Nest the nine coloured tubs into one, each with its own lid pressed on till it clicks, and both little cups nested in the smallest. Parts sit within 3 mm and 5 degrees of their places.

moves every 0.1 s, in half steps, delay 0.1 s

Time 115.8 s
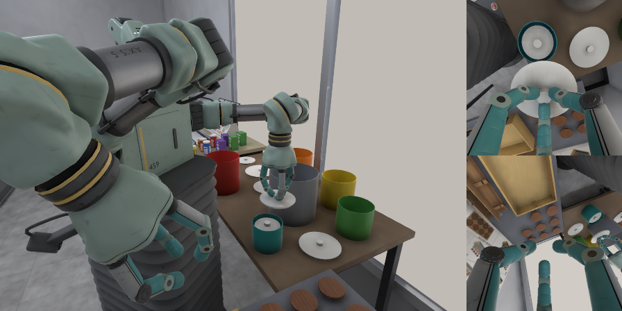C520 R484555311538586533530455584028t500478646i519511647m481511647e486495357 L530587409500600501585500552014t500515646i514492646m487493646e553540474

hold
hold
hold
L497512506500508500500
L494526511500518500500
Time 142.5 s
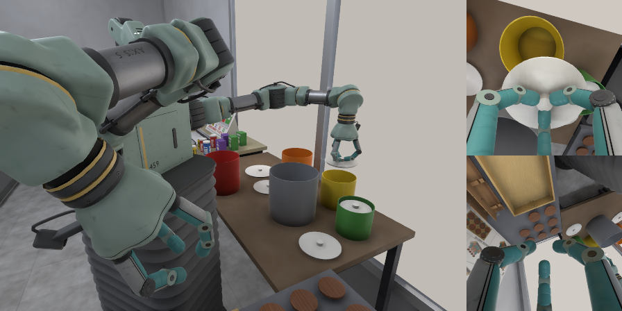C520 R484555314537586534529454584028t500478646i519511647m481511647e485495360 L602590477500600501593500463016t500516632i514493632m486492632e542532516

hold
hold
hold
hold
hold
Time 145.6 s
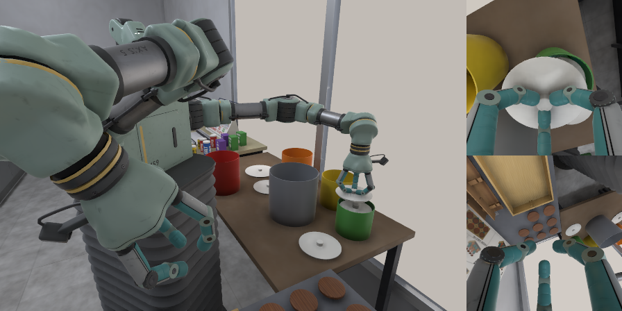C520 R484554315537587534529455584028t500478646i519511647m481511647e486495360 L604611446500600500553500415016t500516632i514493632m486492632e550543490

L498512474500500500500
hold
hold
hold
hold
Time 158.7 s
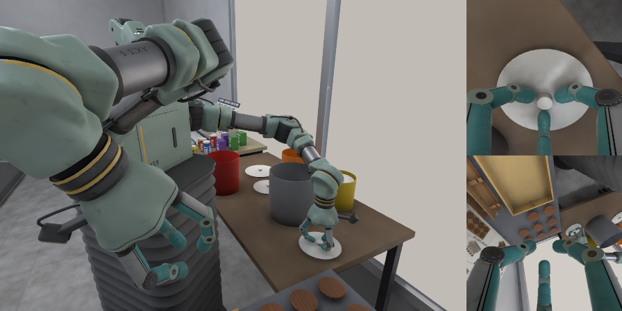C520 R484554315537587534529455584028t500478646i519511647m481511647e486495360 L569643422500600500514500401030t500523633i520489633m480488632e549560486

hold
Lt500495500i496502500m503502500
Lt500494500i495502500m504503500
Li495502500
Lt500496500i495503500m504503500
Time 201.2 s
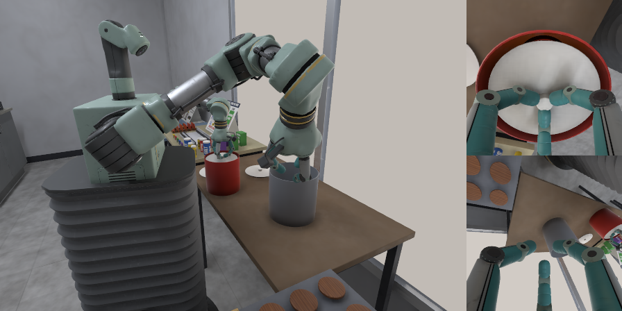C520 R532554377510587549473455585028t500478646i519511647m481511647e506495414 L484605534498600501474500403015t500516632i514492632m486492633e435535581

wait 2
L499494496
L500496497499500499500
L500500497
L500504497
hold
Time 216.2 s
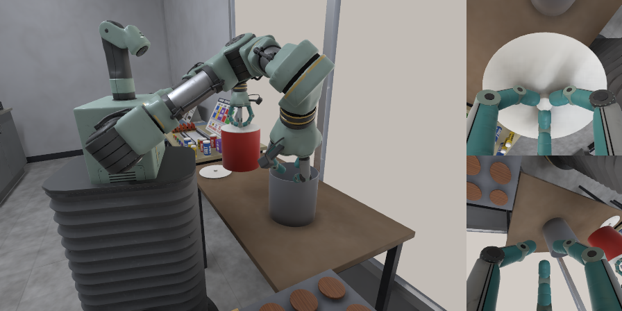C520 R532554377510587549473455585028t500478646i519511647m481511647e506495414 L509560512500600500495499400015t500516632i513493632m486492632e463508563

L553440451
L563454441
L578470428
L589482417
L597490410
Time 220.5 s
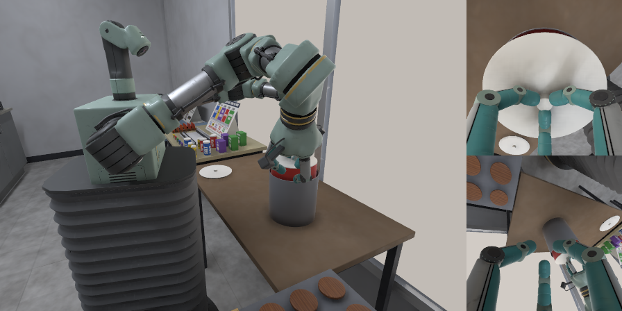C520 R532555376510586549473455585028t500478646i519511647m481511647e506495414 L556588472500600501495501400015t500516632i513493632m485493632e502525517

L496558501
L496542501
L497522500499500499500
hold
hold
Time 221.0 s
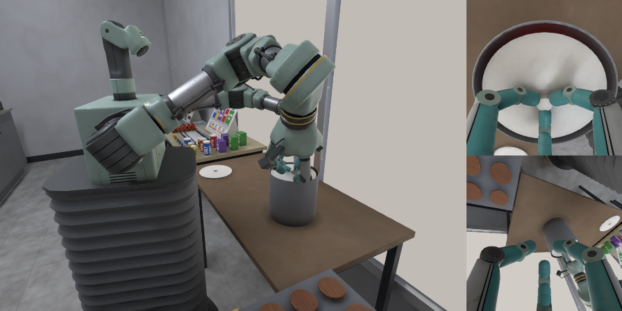C520 R532555376510586549473455585028t500478646i519511647m481511647e506495414 L556600472500600501495501400015t500516632i513493632m485493632e503531518

hold
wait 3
L497490500
hold
hold
L497492500
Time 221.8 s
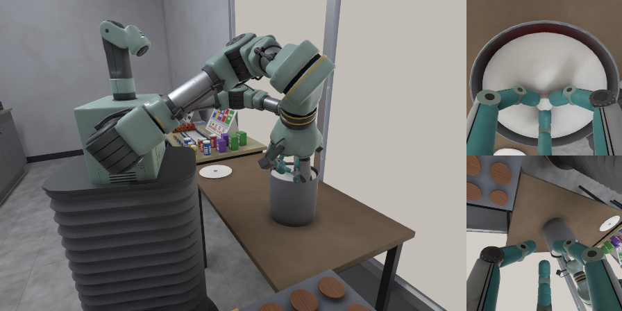C520 R532555376510586549473455585028t500478646i519511647m481511647e506495414 L556600472500600500495500400015t500516632i513493632m485493632e503531518

L499494499
L499498499499500501500
L497502500
hold
L496502501t500488492i484509487m517509486
Lt500496497i494503496m506504496
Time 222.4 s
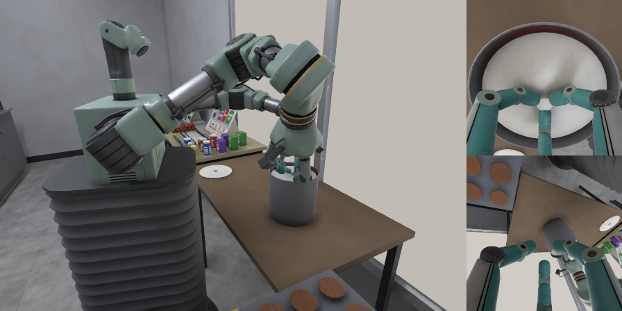C520 R532555376510586549473455585028t500478646i519511647m481511647e506495414 L556601472499600500495500400015t500516632i513493632m485493632e503532518

Lt500501500i501500500m499500500
Lt500502500i502499500m498499500
Lt500504500i503498500m497498500
Lt500504500i503498500m496498500
Lt500504500i505497500m497497500
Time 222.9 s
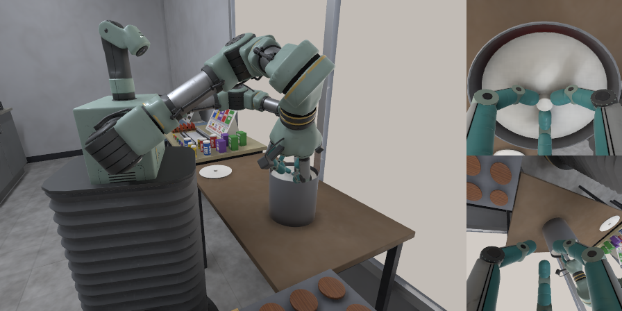C520 R532555376510586549473455585028t500478646i519511647m481511647e506495414 L556601472499600500495500400020t500518632i515492632m484492632e503532518

Li504498500m498498500
Li503498500
L497494500
L497492500
Li499500500
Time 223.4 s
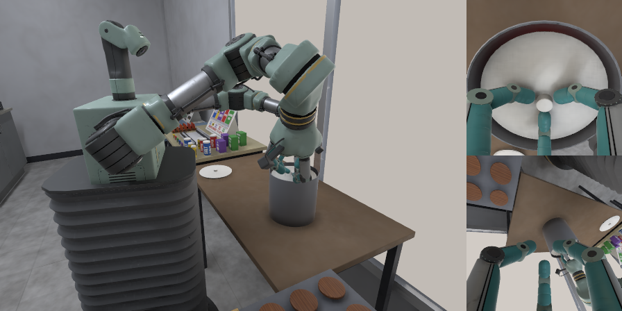C520 R532555376510586549473455585028t500478646i519511647m481511647e506495414 L556601472499600500495500400028t500522632i520489632m481489632e503532518

hold
hold
hold
L499472501
L496448504
L489428518
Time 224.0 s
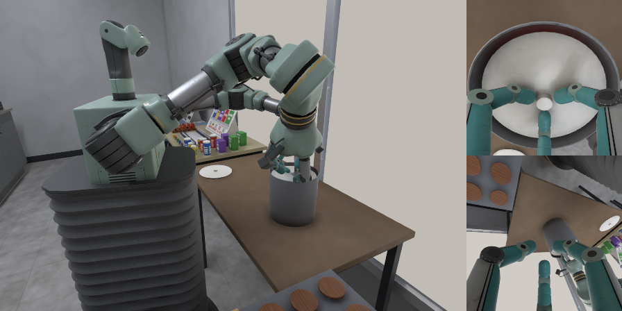C520 R532555376510586549473455585028t500478646i519511647m481511647e506495414 L556599472499600500495500400028t500523632i519489632m481489632e503530518

L479430539
L466452567
L456482590e466492584
L451508600e460514595
L452518599e460516586
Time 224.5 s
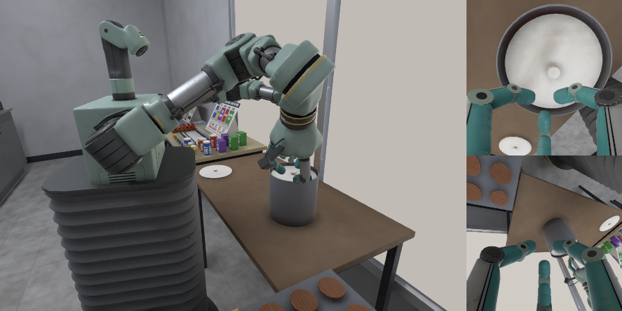C520 R532554376510586549473455585028t500478646i519511647m481511647e506495414 L551589483500600500495500400028t500523632i519489632m481489632e497524532

L460518578e466516567
L470514555
L481506529
hold
hold
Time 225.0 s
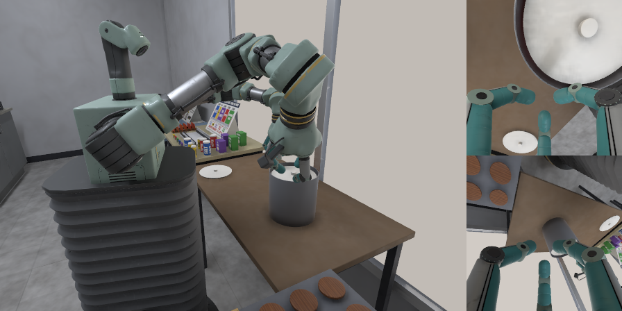C520 R532554377510586549473455585028t500478646i519511647m481511647e506495414 L544592497499600500495500400028t500523632i519489632m481489632e491526542

hold
hold
B500499501
B501494510
L499498499 B502484527
B504473545
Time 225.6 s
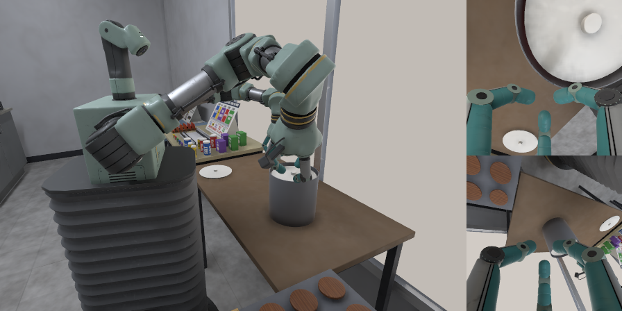C520 R533554378509587549471455584028t500478646i519511647m481511647e508495414 L543593499499600500497500400028t500523632i519489632m481489632e488526542

B506465558
L500496492503500500500 B507462562
B506463559
B505470549
B503480534
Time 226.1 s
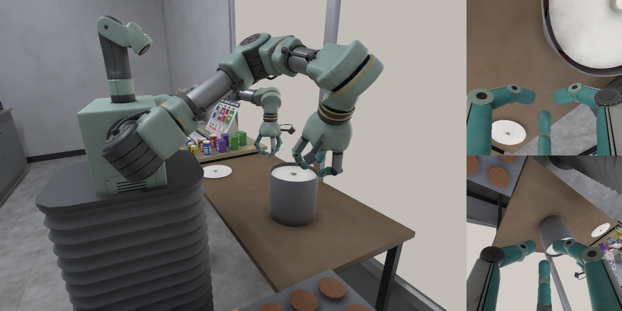C520 R550555385498586550455454577028t500478646i519511647m481511647e517495417 L536593505499600501517501401028t500523632i519489632m481489632e472526538

hold
hold
hold
hold
hold
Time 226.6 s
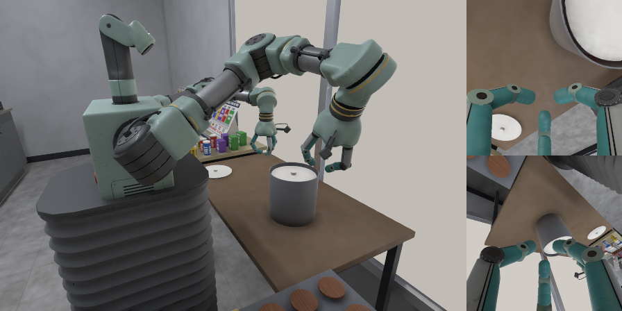C520 R552554389497587550451455575028t500478646i519511647m481511647e518495418 L533593508499600500521500402028t500523632i519489632m481489632e470526537

hold
hold
hold
hold
L482506516i501499500m499499500
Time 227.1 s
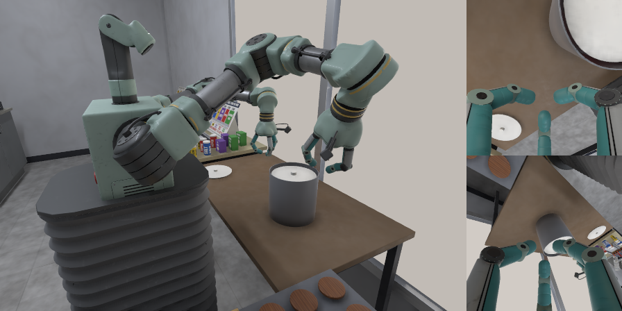C520 R553555388497586550452455575028t500478646i519511647m481511647e518495417 L533593508499600500521501402028t500523632i519489632m481489632e470526537

L469518534500498500500
L448534559
L435544574500496500500
L425550586
L420552590500496500500
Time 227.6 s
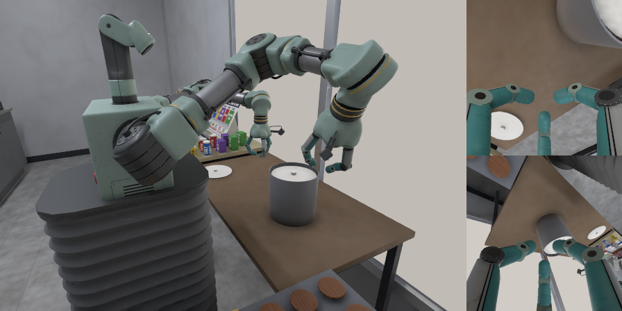C520 R553555388497586550452455575028t500478646i519511647m481511647e518495417 L525599518499600500522501403030t500523632i520488632m480488632e459530546

L419554592
L420554590500496500500
L420554590501496499500
L422554589501496499500
L422554589500496500500
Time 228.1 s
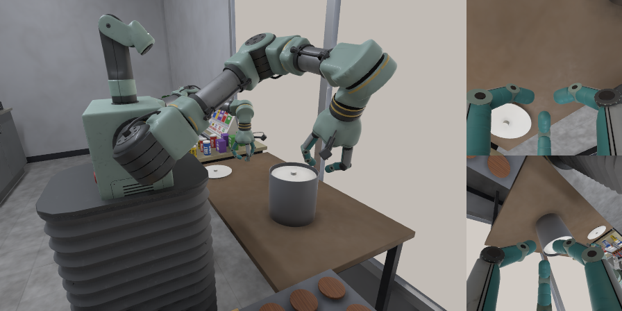C520 R552554388497587550452455575028t500478646i519511647m481511647e518495417 L509611537499600500525501403030t500523632i520488632m480488632e440537556

L422552589500496500500
L420554590500496500500
L422552592
L420554590500496500500
L422552589501496499500
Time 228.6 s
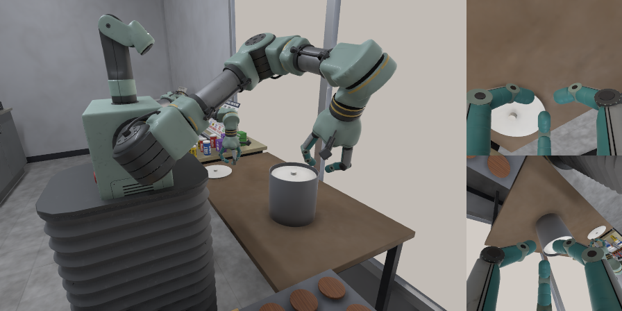C520 R552554388497587550452455575028t500478646i519511647m481511647e518495417 L492623557500600500527500404030t500523632i520488632m480488632e424542560

L422552589
L423552588503496500500
L428548584
L436542573501496501500
L450530555
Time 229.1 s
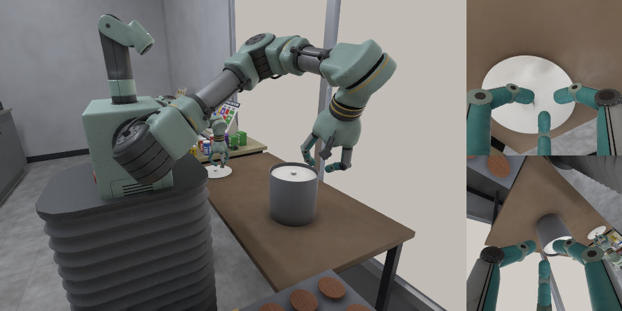C520 R552554388497587550452455575028t500478646i519511647m481511647e518495417 L476634576500600500530500405030t500523632i520488632m480488632e413547561

L466520537
L481508521
L491502508
hold
hold
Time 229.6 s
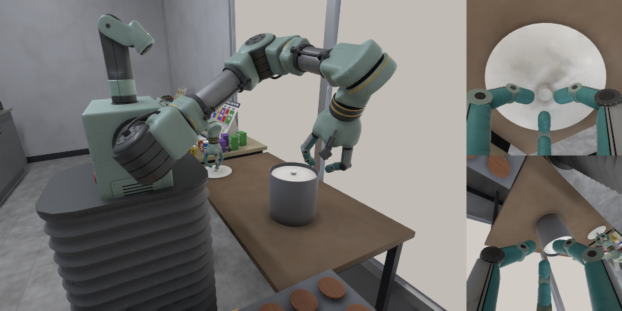C520 R552554388497587550452455575028t500478646i519511647m481511647e518495417 L471638583499600500531501405030t500523632i520488632m480488632e411548560

hold
hold
L502496496
L503496494
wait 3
L499500496
L499504496
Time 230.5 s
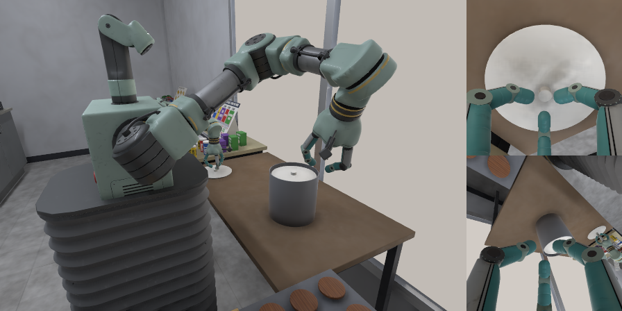C520 R552554388497587550452455575028t500478646i519511647m481511647e518495417 L471638582499600500531501405030t500523632i520488632m480488632e411548560

L499512496
L500518497
L500518497
L499516499
hold
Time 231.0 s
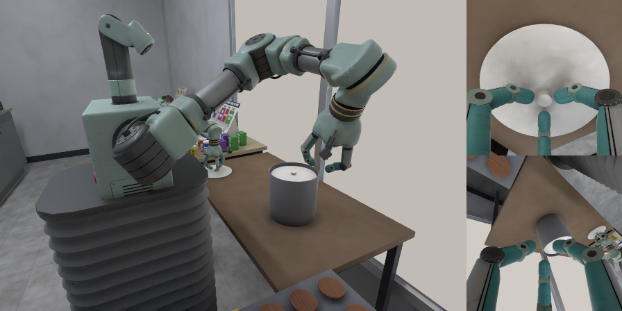C520 R552554388497587550452455575028t500478646i519511647m481511647e518495417 L471642582499600500531501405030t500523632i520488632m480488632e413550560

hold
hold
L499496496t500496500i497502500m503502500
Lt500495500m504502500
Li496503500m504502500
Lt500497500i496503500m504502500
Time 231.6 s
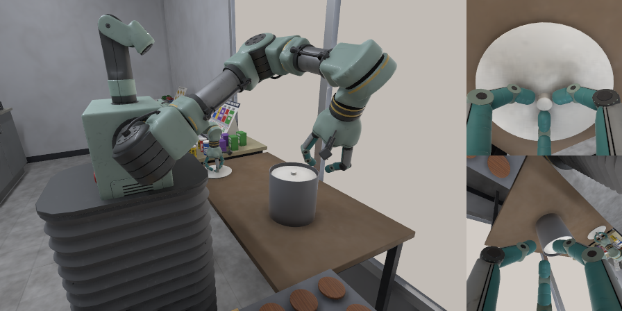C520 R552554388497587550452455575028t500478646i519511647m481511647e518495417 L471643582499600500531501405023t500519632i517490632m482490632e413550560

Lt500497500i496502500m504502500
Li496502500m504502500
Lt500501500i499500500m501500500
Lt500495496i492505494m508505494
Lt500489492i484509487m516509487
Lt500484489i479512481m521512481
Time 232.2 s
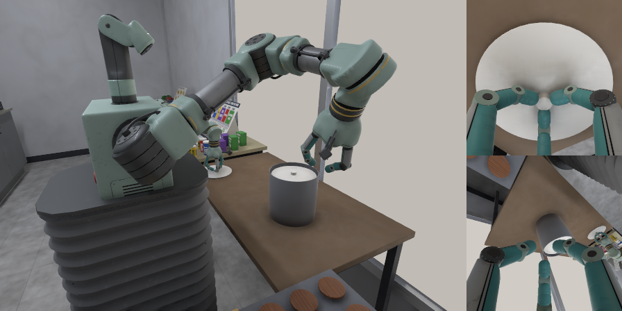C520 R552554388497587550452455575028t500478646i519511647m481511647e518495417 L471643582499600500531501405016t500516632i514492632m486492632e413550560

Lt500485490i480512483m520511483
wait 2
L502472496500496500500
L505448490500490500500
L519424474501480499500
L533416453501472499500
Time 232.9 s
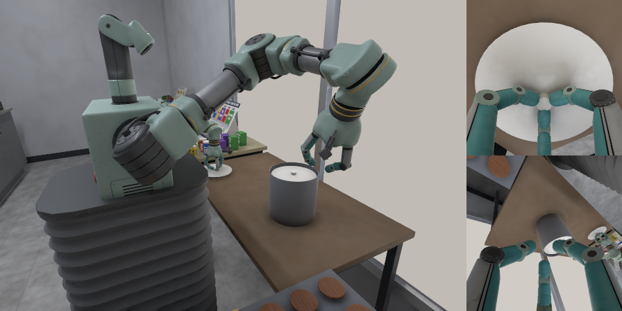C520 R552554388497587550452455575028t500478646i519511647m481511647e518495417 L472638581499600500534500406016t500516632i514492632m486492632e411548560

L551420428500464500500
L566428412500460500500
L574436401500458500500e559474499
L576438399500458500500e568474497
L575438398500458500500e574478494
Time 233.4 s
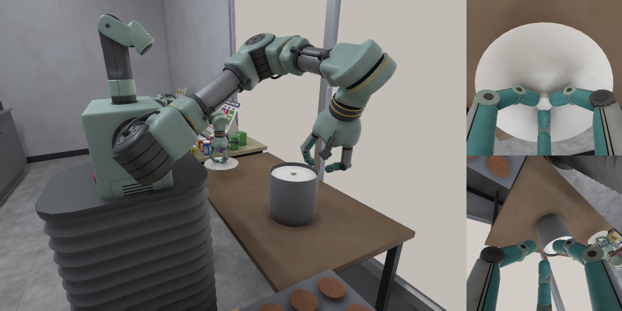C520 R552554388497587550452455575028t500478646i519511647m481511647e518496417 L484623566500600501557501418016t500516632i514492632m486492632e418542560

L575436398499458501500
L576436397500458500500
L576438397500460500500
L575438398500460500500
L575438398499458501500
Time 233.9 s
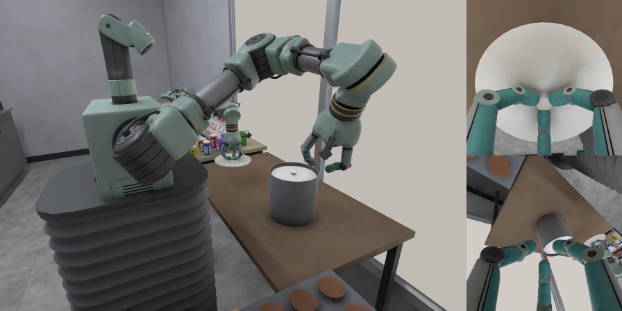C520 R552554388497587550452455575028t500478646i519511647m481511647e518495417 L500611545499600501579501439016t500516632i514492632m486492632e434538557

L575438398500458500500
L575438398500458500500
L575438398500458500500
L575438398499458499500
L576438397499458499500
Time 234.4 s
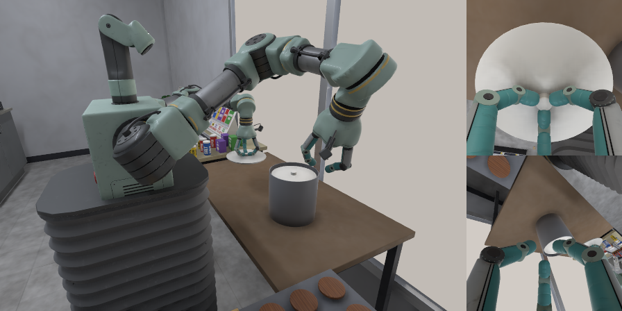C520 R552554388497587550452455575028t500478646i519511647m481511647e518495418 L516598524499600500594501466016t500516632i514492632m486492632e454533549

L575442398500460500500
L570448402500462500500
L563454415500466500500
L548464434500474500500
L533474453500482500500
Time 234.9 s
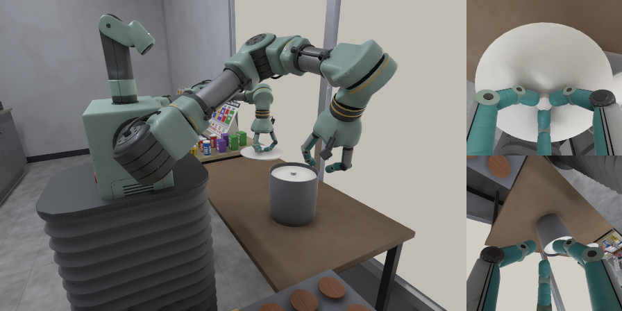C520 R553555388497587550452455575028t500478646i519511647m481511647e518495418 L532588504499600500600501493016t500516632i514492632m486492632e471528536

L517484474499490499500
hold
hold
hold
hold
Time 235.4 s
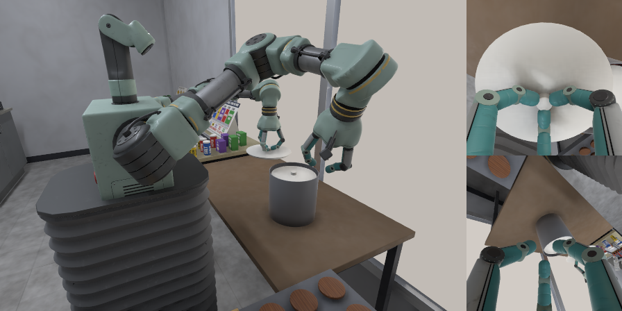C520 R552554388497587550452455575028t500478646i519511647m481511647e518495417 L535585499499600499600501500016t500516632i514492632m486492632e474527534

hold
hold
hold
L494498500
hold
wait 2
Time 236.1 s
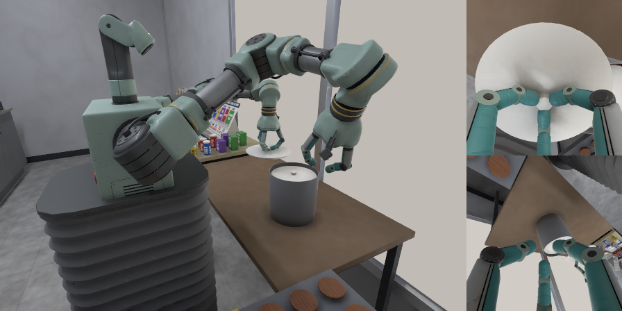C520 R553554388497586550452455575028t500478646i519511647m481511647e518495417 L535585500499600499600501500016t500516632i514492632m486492632e473528534

L509502483503500500500
L523508465
L545516439
L558520421
L567524408501500499500
